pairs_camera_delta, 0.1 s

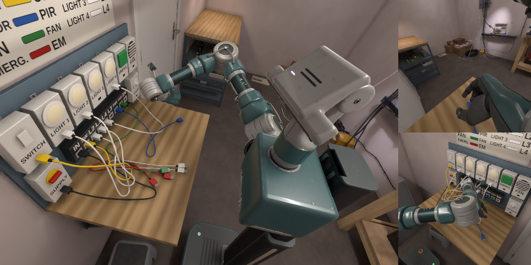R -149 -177 929, -32 6 95, 94 -12 32, 15, tips 15 26 124, 15 68 125, 6 44 74, -10 40 66, -22 39 60. Base. Camera 738, 15 -69 -71

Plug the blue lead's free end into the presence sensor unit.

position x=+24 y=+17 z=+23 rotation rx=-5.0 ry=+16.9 rz=+16.3 grip=-1 thumb thumb_x=+0 thumb_y=+0 thumb_z=+0 index index_x=-1 index_y=+1 index_z=-1 middle middle_x=+0 middle_y=+0 middle_z=+0 ring ring_x=+0 ring_y=+0 ring_z=+0 little little_x=+0 little_y=+0 little_z=+0 | base forward=+0 left=+0 turn_left=+0.0
